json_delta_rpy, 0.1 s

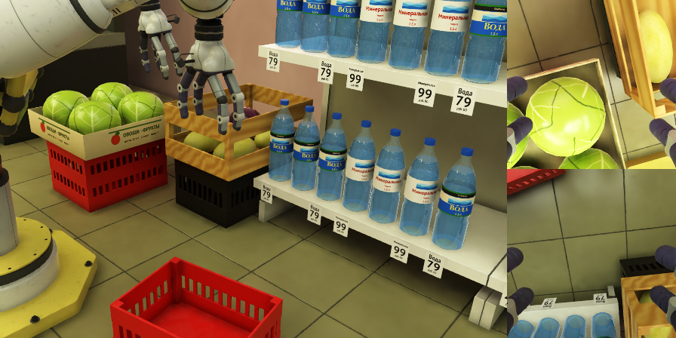R 677 22 521, 0 -2 -100, -45 89 -2, 168, tips 29 -99 235, 29 94 235, -29 94 235, -29 -94 235. L 589 632 540, 15 -3 -99, 30 -95 7, 168, tips 29 99 235, 29 -94 235, -29 -94 235, -29 94 235. Camera 418 -1418 991, 25 88 -40, 97 -26 3

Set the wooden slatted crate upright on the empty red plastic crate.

{"right": {"position": {"x": 0.5, "y": 2.7, "z": -0.3}, "rotation": {"roll": 0.2, "pitch": -0.3, "yaw": 0.9}, "grip": 0.75, "thumb": {"thumb_x": 0.0, "thumb_y": 2.4, "thumb_z": 0.2}, "index": {"index_x": 0.0, "index_y": -2.9, "index_z": 0.1}, "middle": {"middle_x": 0.0, "middle_y": -2.9, "middle_z": 0.1}, "ring": {"ring_x": 0.0, "ring_y": 2.8, "ring_z": 0.1}}, "left": {"position": {"x": 1.5, "y": 3.0, "z": 0.3}, "rotation": {"roll": 0.0, "pitch": -0.9, "yaw": -0.5}, "grip": 0.75, "thumb": {"thumb_x": 0.0, "thumb_y": -2.5, "thumb_z": -0.1}, "index": {"index_x": 0.0, "index_y": 3.1, "index_z": -0.1}, "middle": {"middle_x": 0.0, "middle_y": 3.1, "middle_z": -0.1}, "ring": {"ring_x": 0.0, "ring_y": -3.1, "ring_z": -0.1}}}
